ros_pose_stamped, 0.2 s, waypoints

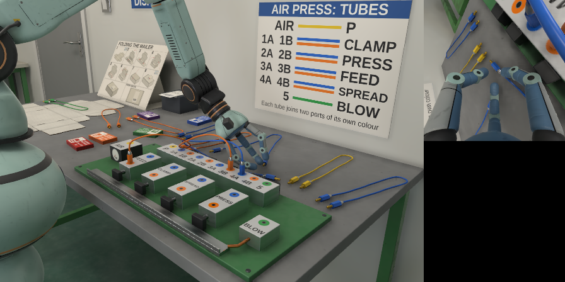R 422 -390 36, 5 -71 -70, -5 70 -72, 27, tips 0 -21 147, 19 11 147, -19 11 147. Base. Camera -382 -778 406, 78 52 -34, 55 -83 0
pose: {position: {x: 0.4217, y: -0.3898, z: 0.0356}, orientation: {x: -0.032, y: 0.921, z: -0.388, w: 0.012}}
gripper: {position: 0.0270}
thumb: {thumb_x: 0.0000, thumb_y: -0.0210, thumb_z: 0.1468}
index: {index_x: 0.0187, index_y: 0.0109, index_z: 0.1468}
middle: {middle_x: -0.0189, middle_y: 0.0110, middle_z: 0.1468}
base: {forward: 0.0000, left: 0.0000, turn_left: 0.000}

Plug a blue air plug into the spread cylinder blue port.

pose: {position: {x: 0.4215, y: -0.3912, z: 0.0346}, orientation: {x: -0.032, y: 0.921, z: -0.387, w: 0.013}}
gripper: {position: 0.0267}
thumb: {thumb_x: 0.0000, thumb_y: -0.0203, thumb_z: 0.1468}
index: {index_x: 0.0187, index_y: 0.0110, index_z: 0.1467}
middle: {middle_x: -0.0189, middle_y: 0.0111, middle_z: 0.1468}
base: {forward: -0.0001, left: -0.0001, turn_left: 0.000}
